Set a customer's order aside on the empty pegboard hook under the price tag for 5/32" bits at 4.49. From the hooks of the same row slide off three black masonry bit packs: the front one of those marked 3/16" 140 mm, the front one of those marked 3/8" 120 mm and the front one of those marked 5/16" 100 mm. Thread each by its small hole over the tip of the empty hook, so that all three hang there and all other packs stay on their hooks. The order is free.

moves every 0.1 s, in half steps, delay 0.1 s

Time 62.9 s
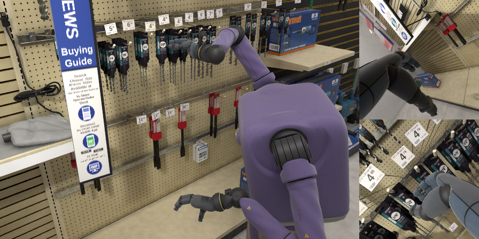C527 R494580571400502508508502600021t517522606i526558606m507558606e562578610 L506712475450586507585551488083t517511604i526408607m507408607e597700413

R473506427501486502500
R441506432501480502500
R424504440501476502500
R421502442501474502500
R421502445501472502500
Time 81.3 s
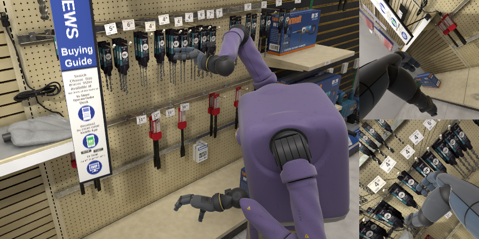C527 R498583552400501508508501600060t517502605i526578607m507578607e563574592 L506713475450586507585551488083t517511604i526408607m507408607e597700413

hold
hold
hold
hold
hold
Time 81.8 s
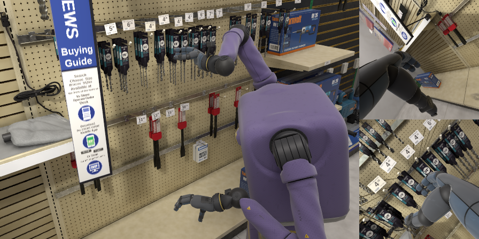C527 R498583552400501508508501600060t517502605i526578607m507578607e563574592 L506713475450586507585551488083t517511604i526408607m507408607e597700413

done
